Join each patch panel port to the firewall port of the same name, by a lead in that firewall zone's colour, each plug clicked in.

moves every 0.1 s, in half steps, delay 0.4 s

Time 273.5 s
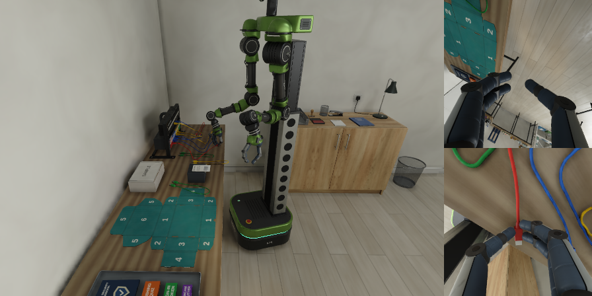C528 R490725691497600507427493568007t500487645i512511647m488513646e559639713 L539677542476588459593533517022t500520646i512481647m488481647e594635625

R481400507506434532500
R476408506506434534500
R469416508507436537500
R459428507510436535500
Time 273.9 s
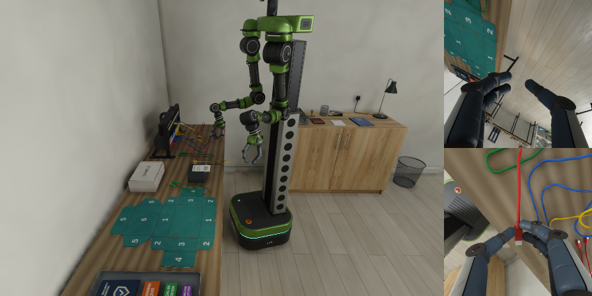C528 R490708691477597504411477540007t500487645i512511647m488513646e569637717 L539677542476588459593533517022t500520646i512481647m488481647e594635625

R449440511514434533500
R437452512516432525500
R427464513521432519500
R415476514525432512500
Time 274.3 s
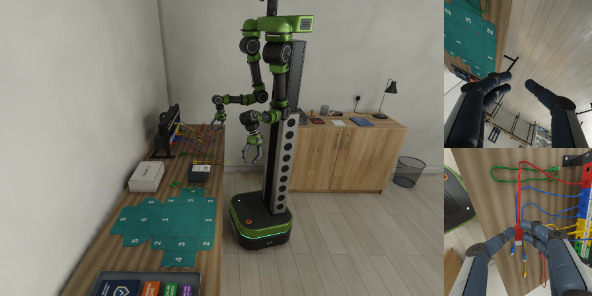C528 R485693692459591495409459506007t500488645i512511647m488513646e575635719 L539677542476588459593533517022t500520646i512481647m488481647e594635625

R405488513528432504500
R397494515530432496500
R393496517531432490500
R389496516531434484500
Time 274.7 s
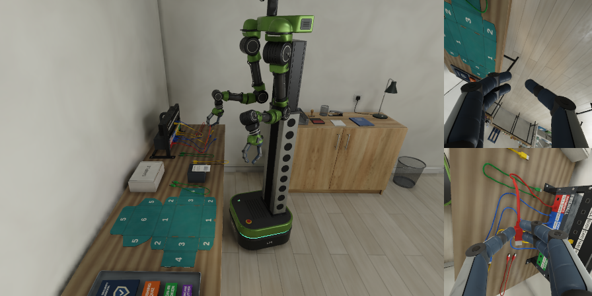C528 R476684693449585484421447470007t500488645i512511647m488513646e573636718 L539677542476588459593533517022t500520646i512481647m488481647e594635625

R387496516531436480500
R385496516531436480500
R385494516531436480500
R387494514531436482500
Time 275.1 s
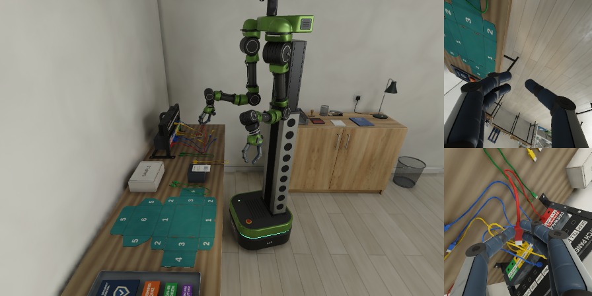C528 R460683695456587479439454436007t500488645i512511647m488513646e557639713 L539677542476588459593533517022t500520646i512481647m488481647e594635625

R391496515533440482500
R403504509531446484500
R417514506529452484500
R434520503525462486500
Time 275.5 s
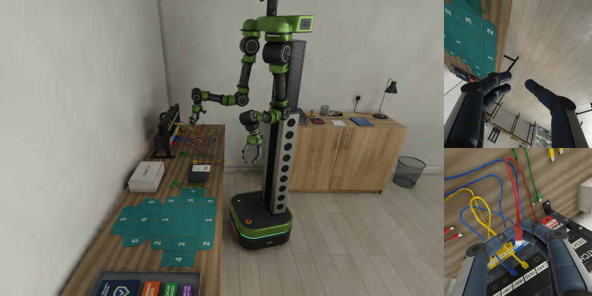C528 R442683698473595482463472411007t500488645i512511647m488513646e534638709 L539677542476588459593533517022t500520646i512481647m488481647e594635625

R450522501519470489500
R468516500513480493500
hold
hold
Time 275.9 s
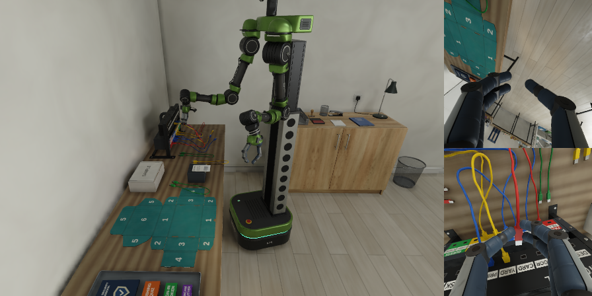C528 R425684700487599492491491401007t500488645i512511647m488513646e515633705 L539677542476588459593533517022t500520646i512481647m488481647e594635625

hold
R502498500500500502500
hold
hold
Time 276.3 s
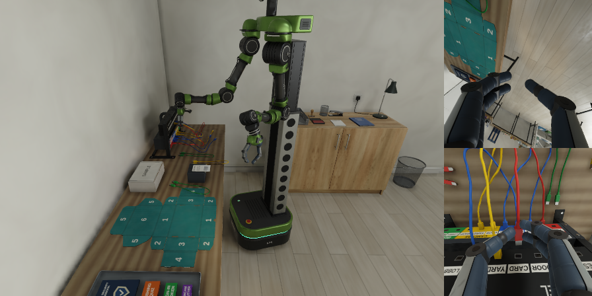C528 R419687700493600500504500400007t500488645i512511647m488513646e507629702 L539677542476588459593533517022t500520646i512481647m488481647e594635625

R492498503494500498500
R482498505490498495500
R471496508486498495500
R471498508486498495500
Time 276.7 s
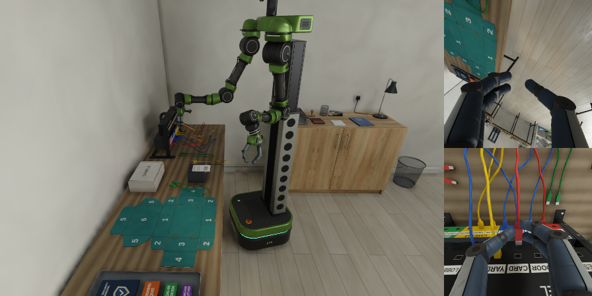C528 R419687700493600500505500400007t500488645i512511647m488513646e508629702 L539677542476588459593533517022t500520646i512481647m488481647e594635625

R479496507488498497500
R490498503
hold
hold
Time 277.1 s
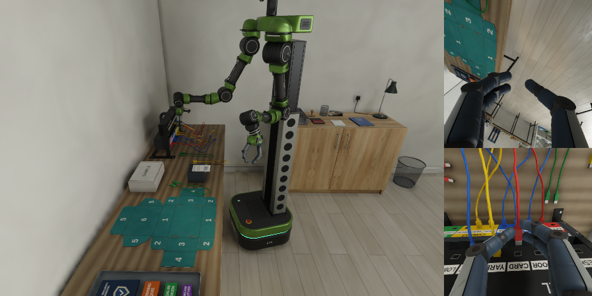C528 R416687701495600496505496400007t500488645i512511647m488513646e505628703 L539677542476588459593533517022t500520646i512481647m488481647e594635625

hold
hold
hold
hold
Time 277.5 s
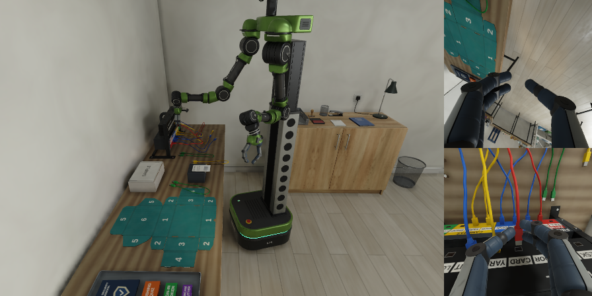C528 R413687701496599491506491401007t500488645i512511647m488513646e502626703 L539677542476588459593533517022t500520646i512481647m488481647e594635625

hold
R504496502
hold
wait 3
R496500500
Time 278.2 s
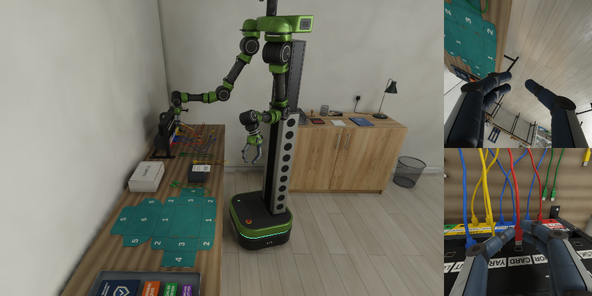C528 R413687701496599491506491401007t500488645i512511647m488513646e502626703 L539677542476588459593533517022t500520646i512481647m488481647e594635625

R492500501
R488500501
R488500501
R488498501
R490498501
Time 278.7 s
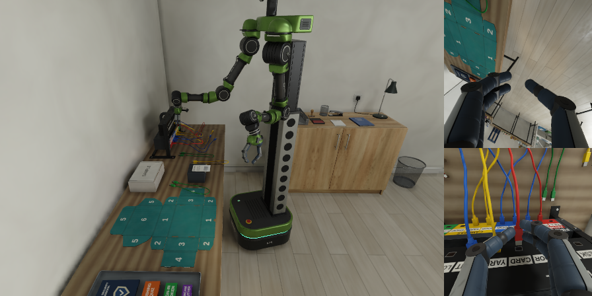C528 R413687701496599491506491401007t500488645i512511647m488513646e502626704 L539677542476588459593533517022t500520646i512481647m488481647e594635625

R490496501
R490498501
R492498501
R490498501
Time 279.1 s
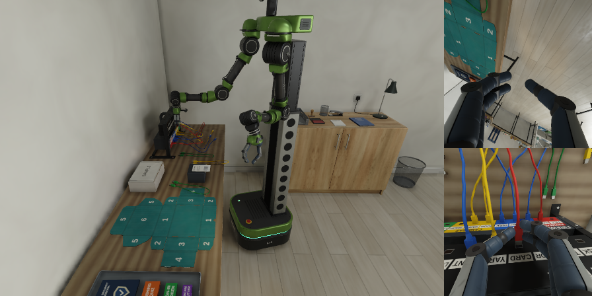C528 R411687702496599491506491401007t500488645i512511647m488513646e500625703 L539677542476588459593533517022t500520646i512481647m488481647e594635625

R490498501
R490498499
hold
hold
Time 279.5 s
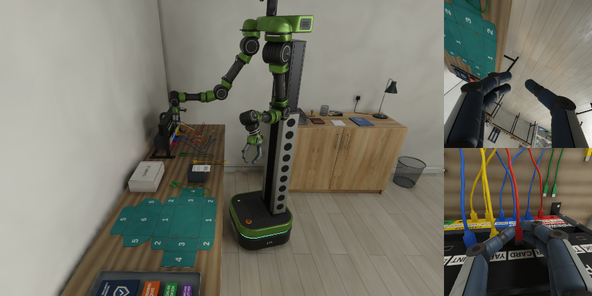C528 R409687702496599491506491401007t500488645i512511647m488513646e498624703 L539677542476588459593533517022t500520646i512481647m488481647e594635625

hold
R494500502499500508500t500509496i500492497m500492497
R492500501499500512500t500511495i500490496m500490496
R490500501499500512500t500512495
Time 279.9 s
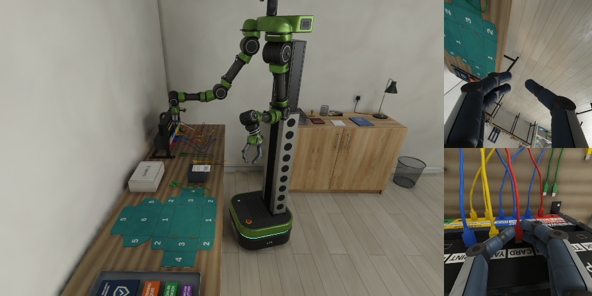C528 R408687702496599491506491401007t500488645i512511647m488513646e496623703 L539677542476588459593533517022t500520646i512481647m488481647e594635625

R486498501
R482498501
R480500501
R480500501
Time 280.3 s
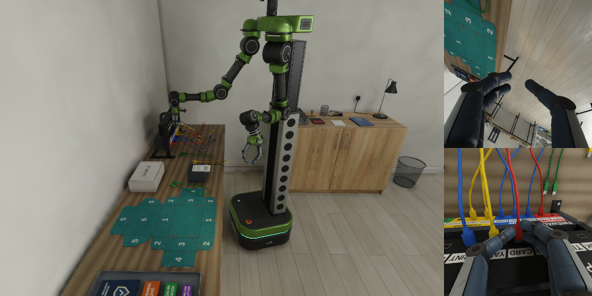C528 R408687702493599490506491401007t500488645i512511647m488513646e497623703 L539677542476588459593533517022t500520646i512481647m488481647e594635625

R480498501
hold
hold
hold
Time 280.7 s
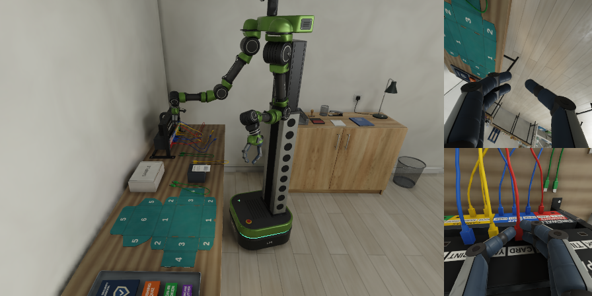C528 R407687702492599490507491401007t500488645i512511646m488513646e497623703 L539677542476588459593533517022t500520646i512481647m488481647e594635625

hold
R492500501
R502500500t500511495
R504500500t500507497i500494498m500494498
Rt500498499i500502499m500501499
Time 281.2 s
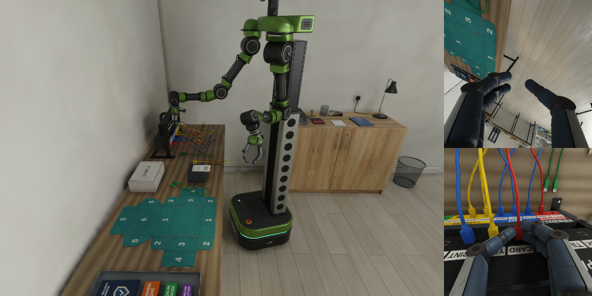C528 R407687702492599490507491401007t500488645i512511646m488513646e496623703 L540677542476588459593533517022t500520646i512481647m488481647e594635625

Rt500493501i500507500m500505500
Rt500492501i500508500m500506500
Rt500493501i500507501m500505501
Rt500497501m500504501
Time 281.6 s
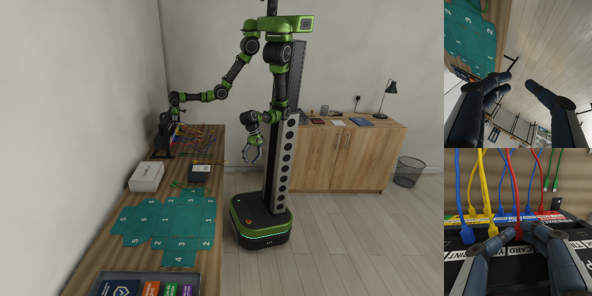C528 R407687702491599490507491401008t500488645i512511646m488513646e498624703 L539677542476588459593533517022t500520646i512481647m488481647e594635625

Rt500499500i500501500
hold
Ri500499500m500499500
hold
